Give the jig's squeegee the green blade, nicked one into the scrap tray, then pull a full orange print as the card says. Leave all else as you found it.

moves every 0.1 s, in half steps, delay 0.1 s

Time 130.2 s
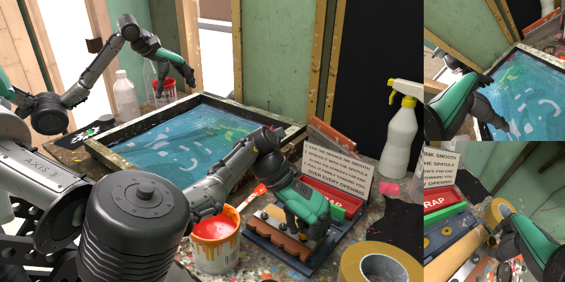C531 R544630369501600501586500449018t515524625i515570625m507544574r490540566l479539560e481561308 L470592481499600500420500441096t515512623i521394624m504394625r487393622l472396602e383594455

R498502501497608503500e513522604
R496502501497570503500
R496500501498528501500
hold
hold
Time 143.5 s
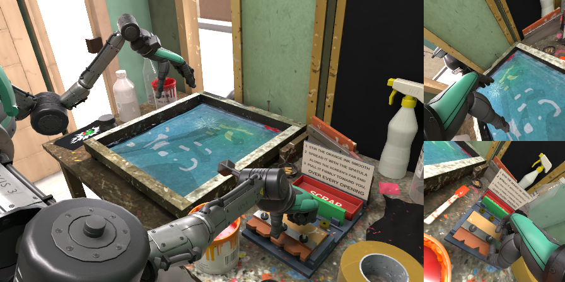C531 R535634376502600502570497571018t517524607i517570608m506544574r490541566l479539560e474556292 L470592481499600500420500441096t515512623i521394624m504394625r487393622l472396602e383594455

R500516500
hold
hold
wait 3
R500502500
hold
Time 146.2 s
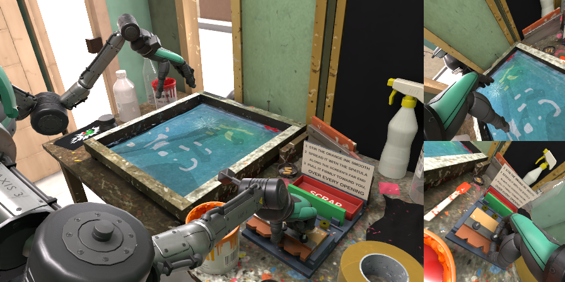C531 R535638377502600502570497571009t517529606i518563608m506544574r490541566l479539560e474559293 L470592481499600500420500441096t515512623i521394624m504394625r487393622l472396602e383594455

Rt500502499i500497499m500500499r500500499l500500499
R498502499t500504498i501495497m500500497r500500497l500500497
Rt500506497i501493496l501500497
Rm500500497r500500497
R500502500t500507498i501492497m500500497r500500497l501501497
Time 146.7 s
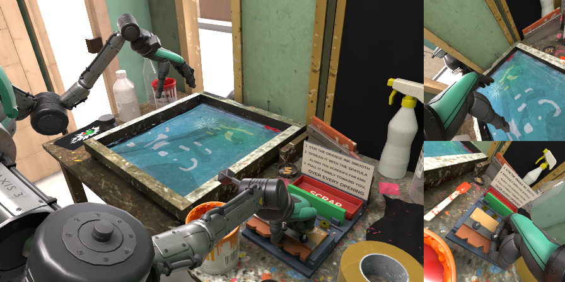C531 R535639376502600502570497571007t518530606i518562608m506544572r490540564l479539557e474559293 L470592481499600500420500441096t515512623i521394624m504394625r487393622l472396602e383594455

Rm500500497
Rm500500497r500500497l500500498
Rm500500497r499500497l500500498
hold
R500502500t500506497m500500497r500501497l500501498
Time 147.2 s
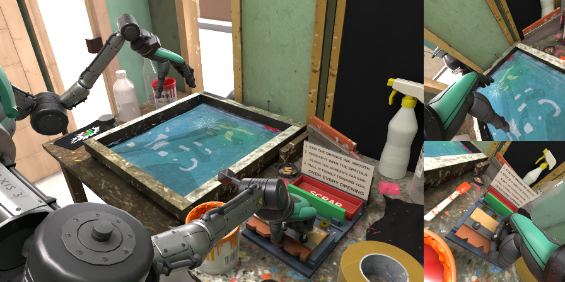C531 R535639376502600502570497571007t518531607i518562608m506544567r490540560l479540554e474559293 L470592481500600500420500441096t515512623i521394624m504394625r487393622l472396602e383594455

hold
hold
R500498500m500501498r499501499l500501499
R500494500
R500488500
R500482500r500502499
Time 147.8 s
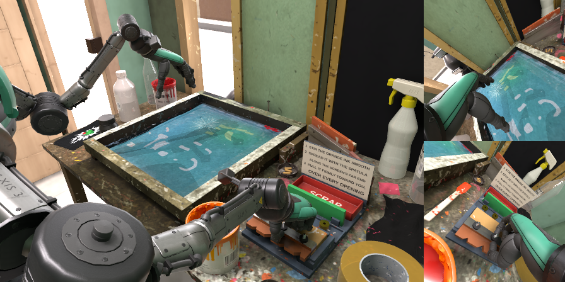C531 R535638376502600502570497571007t517531607i518562608m506545563r490542557l478541551e474559293 L470592481499600500420499441096t515512623i521394624m504394625r487393622l472396602e383594455

R500476500
R500474500
R500474500
R500474500
R500478500
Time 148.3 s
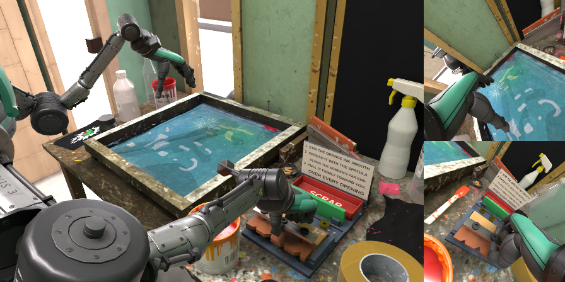C531 R535633376502600502570497571008t517531607i518562608m506545563r490543556l478541551e473556292 L470592481499600500420500441096t515512623i521394624m504394625r487393622l472396602e383594455

R500484500
hold
hold
hold
hold
hold
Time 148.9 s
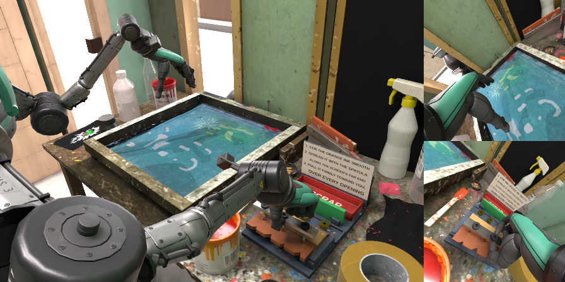C531 R535630376502600502570497571008t517531607i518562608m506545563r490543556l478541551e473555291 L470592481499600500420499441096t515512623i521394624m504394625r487393622l472396602e383594455

R505498504
R513496506
R522498511502500501500
R529500515504500499500
R531506515504500499500
R528512512504502499500
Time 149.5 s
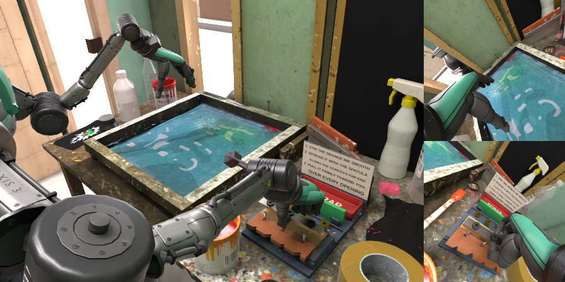C531 R540630378502600503570496571008t517531607i518562608m506545563r490543556l478541551e475557294 L470592481499600500420500441096t515512623i521394624m504394625r487393622l472396602e383594455

R517522507504502499500
R507526504
R502524501
R501516498
R500508500
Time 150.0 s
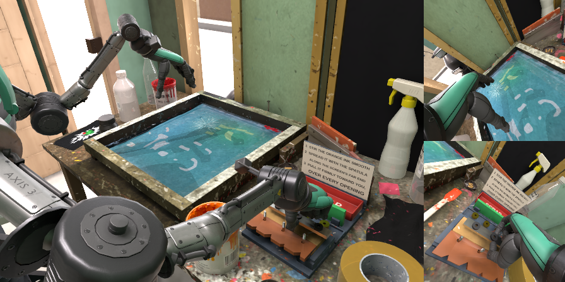C531 R544635380502600506571494571008t517531607i518562608m506545563r490543556l478541551e476561298 L470592481499600500420500441096t515512623i521394624m504394625r487393622l472396602e383594455

hold
hold
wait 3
R500502500
R500506500
R498508499
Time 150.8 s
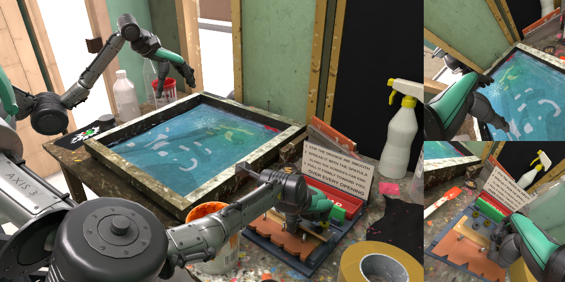C531 R544637380503600506571494571008t517531607i518562608m506545563r490543556l478541551e476562298 L470592481499600500420500441096t515512623i521394624m504394625r487393622l472396602e383594455

R498506499
R500506500
R500504500
R500504500
R500498500
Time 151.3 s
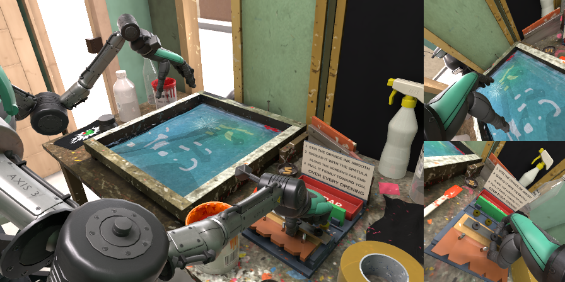C531 R544638380503600506571494571008t517531607i518562608m506545563r490543556l478541551e476563299 L470592481499600500420500441096t515512623i521394624m504394625r487393622l472396602e383594455

hold
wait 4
Rt500504498i501494497
Rt500501499i500498499
R498496499t500499500i500501500
R498494499t500498500
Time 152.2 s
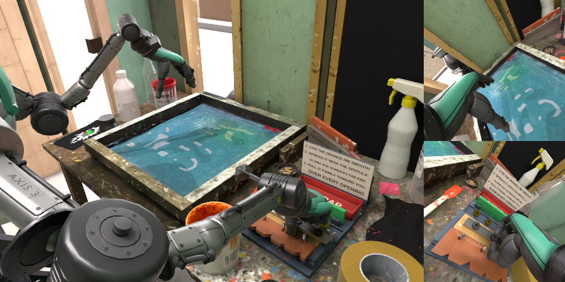C531 R544638380503600506571494571008t517531607i518562609m506545563r490543556l478541551e476563299 L470592481499600500420499441096t515512623i521394624m504394625r487393622l472396602e383594455

R500492500t500497500i500502500
R500486500t500497500i500502500
R500472500t499495500i499506500m500499502r500499502l500499501
R500460500t499497500i499505499m500499506r500498503l500499503
R500452500t500499500m500498507r500498507l500499503
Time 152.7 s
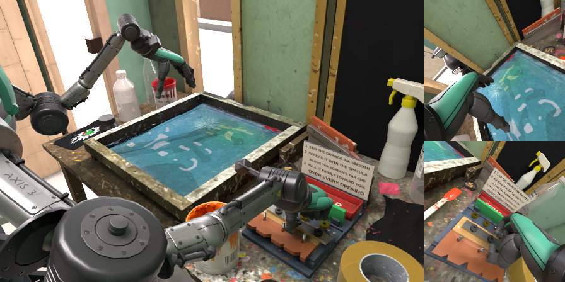C531 R544634380503600506571494571015t517525607i517567609m506544564r490543557l478541552e476561298 L470592481499600500420499441096t515512623i521394624m504394625r487393622l472396602e383594455

R498450499m500499507r500500504l501499505
R498456499m500500505r500500503
R500468500i500499500m500501504r500500502l500500503
R500486500l500500502
R500496500r500500502l500500502
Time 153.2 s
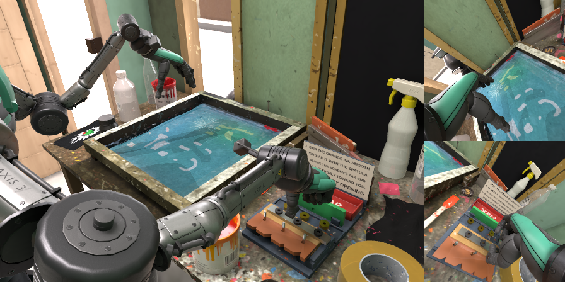C531 R544623380503600506571494570016t517525607i517569608m506543574r490541563l478540557e476557295 L470592481499600500420500441096t515512623i521394624m504394625r487393622l472396602e383594455

Rr500500502
hold
Rr500499501
Rt500498504i499504506
Rt501488513i498515515
Rt500475517i498528516
Rt500469512i499530508
